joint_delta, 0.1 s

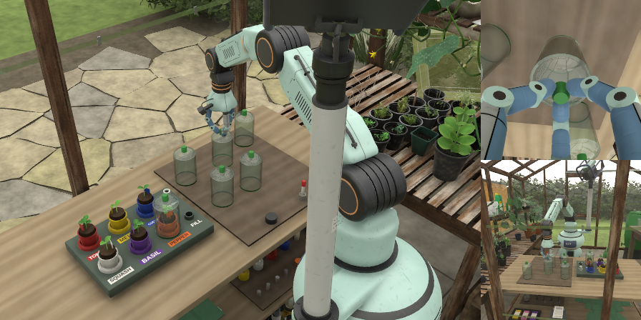R joints 13 52 67 1 57 9, 618 -142 155, 0 0 -100, 92 -38 0, 13, tips 0 -14 146, 13 7 146, -12 7 146. Torso joints 320. Base. Camera -423 753 1076, 58 -55 -60, -68 -73 1

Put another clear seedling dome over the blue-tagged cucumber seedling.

R489461505499532517487t500508496i490494495m511493494
